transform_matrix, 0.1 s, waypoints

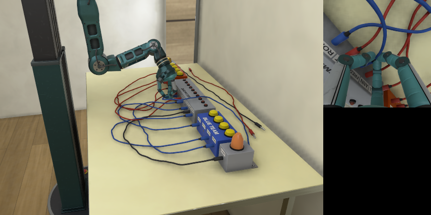R 401 -43 822, 9 -1 -100, -52 85 -5, 0, tips 0 -13 151, 6 3 152, -5 3 152. Base. Camera 123 -1321 1417, 17 88 -45, 98 -19 -1
matrix: -0.849 -0.521 0.092 0.401 -0.523 0.852 -0.007 -0.043 -0.075 -0.054 -0.996 0.822; gripper: 0.000; thumb: 0.000 -0.013 0.151; index: 0.006 0.003 0.152; middle: -0.005 0.003 0.152
base: 0.000 0.000 0.000

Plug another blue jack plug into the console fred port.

matrix: -0.843 -0.522 0.129 0.419 -0.526 0.850 0.002 -0.042 -0.111 -0.066 -0.992 0.826; gripper: 0.037; thumb: 0.000 0.014 0.133; index: -0.028 -0.015 0.119; middle: 0.030 -0.017 0.118
base: 0.000 0.000 0.001
